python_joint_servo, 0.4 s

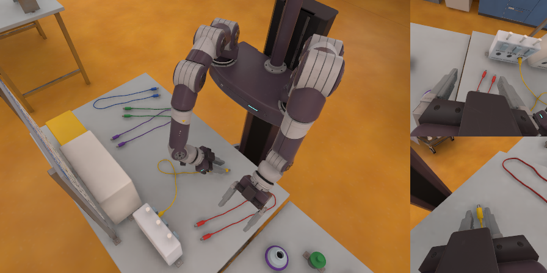R joints -24 69 18 74 -128 -60 20, 322 94 37, -59 48 -65, 64 77 -1, 28. L joints 23 21 37 116 -25 -43 3, 476 294 183, 74 0 -68, 0 -100 0, 94. Torso joints 775. Base. Camera 745 424 966, -42 -42 -80, -73 68 2
right.servo_j([-0.421, 1.206, 0.313, 1.294, -2.241, -1.040, 0.355])
right.gripper.move(0.028)
left.servo_j([0.394, 0.366, 0.649, 2.030, -0.433, -0.743, 0.058])
left.gripper.move(0.094)
torso.move(0.775)
base.move(0.000, 0.000, 0.000)

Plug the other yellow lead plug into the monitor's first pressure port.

right.servo_j([-0.442, 1.247, 0.316, 1.263, -2.223, -1.020, 0.339])
